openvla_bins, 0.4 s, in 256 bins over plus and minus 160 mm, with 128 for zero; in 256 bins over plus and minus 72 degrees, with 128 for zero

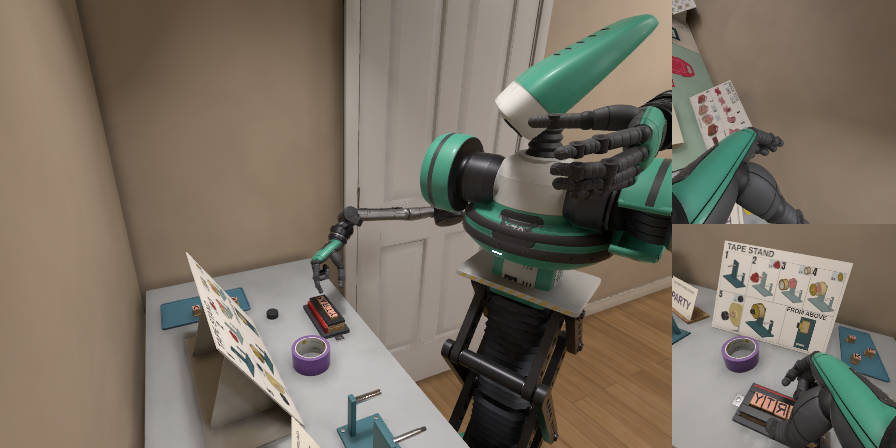R -16 181 1163, 20 98 -7, -91 16 -38, 30, tips 15 16 124, 15 78 126, 6 43 74, -10 40 66, -22 39 59. L 246 -98 460, -98 1 22, 18 -54 83, 96, tips 15 12 123, 21 -106 124, 4 -106 125, -13 -107 122, -28 -104 102. Base. Camera 718, -1 -93 -38

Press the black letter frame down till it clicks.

173 86 112 116 130 122 81 128 128 128 128 128 128 128 128 128 128 128 128 128 128 128 128 128 128 128 128 128 255 128 128 128 128 128 128 128 128 128 128 128 128 128 128 128 128 128 128
